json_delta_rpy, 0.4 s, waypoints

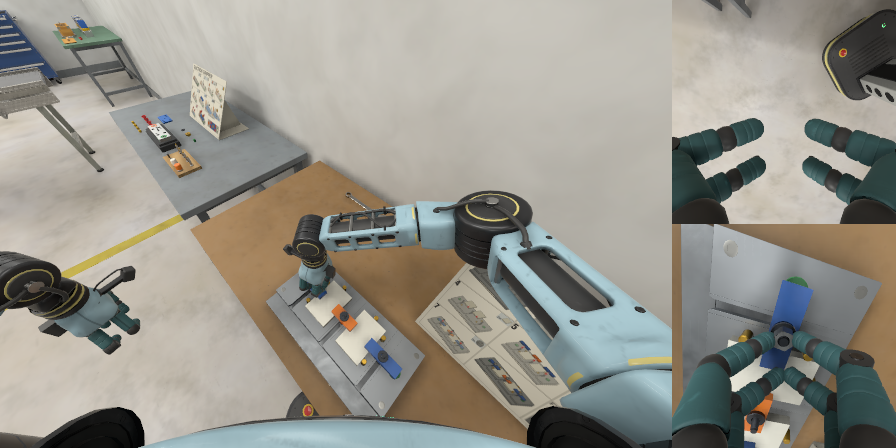R 407 51 82, 0 0 -100, 88 -48 0, 12, tips 18 -14 131, 19 14 131, -19 6 128, -19 -6 128. L 273 450 162, 0 1 -100, -58 -82 -1, 29, tips 19 23 109, 19 -23 109, -19 -23 109, -19 23 109. Base. Head 0 50. Camera 130 3 669, 64 0 -76, 0 -100 0

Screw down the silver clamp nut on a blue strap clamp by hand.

{"right": {"position": {"x": -7.7, "y": 8.2, "z": -0.6}, "rotation": {"roll": -0.1, "pitch": 0.0, "yaw": -35.3}, "grip": 0.00, "thumb": {"thumb_x": 0.2, "thumb_y": 8.7, "thumb_z": -3.5}, "index": {"index_x": 1.0, "index_y": -10.0, "index_z": -4.0}, "middle": {"middle_x": 0.0, "middle_y": -2.4, "middle_z": -0.9}, "ring": {"ring_x": 0.0, "ring_y": 2.7, "ring_z": -0.7}}, "left": {"position": {"x": 0.2, "y": -0.2, "z": -0.1}, "rotation": {"roll": 0.1, "pitch": 0.0, "yaw": 0.0}, "thumb": {"thumb_x": 0.0, "thumb_y": 0.7, "thumb_z": -0.1}, "index": {"index_x": 0.0, "index_y": -0.6, "index_z": 0.1}, "middle": {"middle_x": 0.0, "middle_y": 0.2, "middle_z": 0.0}, "ring": {"ring_x": 0.0, "ring_y": 0.5, "ring_z": -0.5}}, "base": {"forward": 0.1, "left": -0.1, "turn_left": 0.0}, "head": {"pan": 0.1, "tilt": 0.0}}
